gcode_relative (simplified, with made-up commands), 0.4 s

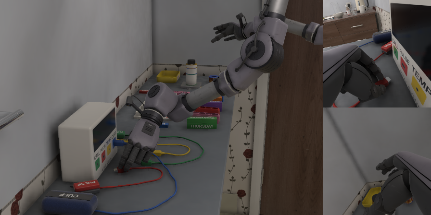R 522 -225 262, 87 27 -41, 39 -89 23, 96, tips 15 -12 123, 26 105 124, 5 106 125, -16 106 122, -40 102 103. L 320 602 23, 31 33 -89, 56 -82 -11, 11, tips 15 -31 124, 21 -56 125, 5 -57 125, -11 -41 61, -27 -39 55. Base. Camera -430 1417 541, 58 -76 -31, -80 -60 -1

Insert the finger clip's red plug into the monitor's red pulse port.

T2 G91 G1 X-13.6 Y-5.9 Z1.1 A0.1 B0.0 C-7.2 S0.0
T2 M100 (thumb) -0.1 -3.1 -1.1
T2 M100 (index) 0.0 1.7 -0.4
T2 M100 (middle) 0.0 2.7 -0.7
T2 M100 (ring) -0.1 0.1 -1.0
T2 M100 (little) -0.2 0.1 -0.9
